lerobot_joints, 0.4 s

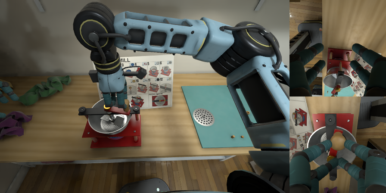R joints 107 12 -83 97 -73 99 95, 376 35 1114, 1 -1 -100, -99 12 -1, 19, tips 19 -17 130, 19 19 130, -19 6 127, -19 -4 127. L joints 118 82 -95 103 -71 108 24, 401 390 1126, -1 -17 -99, 100 -1 -1, 50, tips 19 33 131, 19 -33 131, -19 -33 131, -19 33 131. Torso joints 713. Base. Camera 130 -11 1410, 64 -11 -76, -16 -99 0
{"right_j1.pos": 106.6, "right_j2.pos": 11.5, "right_j3.pos": -82.7, "right_j4.pos": 96.7, "right_j5.pos": -72.9, "right_j6.pos": 98.7, "right_j7.pos": 94.5, "right_grip.pos": 17, "right_thumb_x.pos": 18.7, "right_thumb_y.pos": -17.1, "right_thumb_z.pos": 130.5, "right_index_x.pos": 18.6, "right_index_y.pos": 18.6, "right_index_z.pos": 130.4, "right_middle_x.pos": -18.6, "right_middle_y.pos": 5.9, "right_middle_z.pos": 127.0, "right_ring_x.pos": -18.6, "right_ring_y.pos": -4.2, "right_ring_z.pos": 126.5, "left_j1.pos": 118.3, "left_j2.pos": 82.3, "left_j3.pos": -95.3, "left_j4.pos": 102.6, "left_j5.pos": -71.4, "left_j6.pos": 107.7, "left_j7.pos": 24.5, "left_grip.pos": 45, "left_thumb_x.pos": 18.5, "left_thumb_y.pos": 33.2, "left_thumb_z.pos": 130.8, "left_index_x.pos": 18.6, "left_index_y.pos": -32.9, "left_index_z.pos": 130.9, "left_middle_x.pos": -18.6, "left_middle_y.pos": -32.5, "left_middle_z.pos": 130.7, "left_ring_x.pos": -18.6, "left_ring_y.pos": 33.0, "left_ring_z.pos": 130.7, "t1.pos": 713.4, "forward.pos": 0.0, "left.pos": 0.0, "turn_left.pos": 0.0}

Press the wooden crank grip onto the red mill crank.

{"right_j1.pos": 105.1, "right_j2.pos": 12.2, "right_j3.pos": -83.1, "right_j4.pos": 97.0, "right_j5.pos": -74.5, "right_j6.pos": 98.1, "right_j7.pos": 87.7, "right_grip.pos": 4, "right_thumb_x.pos": 18.7, "right_thumb_y.pos": 2.5, "right_thumb_z.pos": 122.2, "right_index_x.pos": 18.6, "right_index_y.pos": -12.9, "right_index_z.pos": 113.9, "right_middle_x.pos": -18.6, "right_middle_y.pos": -11.5, "right_middle_z.pos": 116.5, "right_ring_x.pos": -18.6, "right_ring_y.pos": 12.7, "right_ring_z.pos": 116.0, "left_j1.pos": 118.3, "left_j2.pos": 82.3, "left_j3.pos": -95.3, "left_j4.pos": 102.6, "left_j5.pos": -71.4, "left_j6.pos": 107.7, "left_j7.pos": 24.5, "left_grip.pos": 44, "left_thumb_x.pos": 19.3, "left_thumb_y.pos": 33.0, "left_thumb_z.pos": 130.9, "left_index_x.pos": 18.6, "left_index_y.pos": -32.8, "left_index_z.pos": 130.8, "left_middle_x.pos": -18.6, "left_middle_y.pos": -32.1, "left_middle_z.pos": 130.8, "left_ring_x.pos": -18.6, "left_ring_y.pos": 32.7, "left_ring_z.pos": 130.7, "t1.pos": 713.4, "forward.pos": 0.0, "left.pos": -0.1, "turn_left.pos": 0.0}
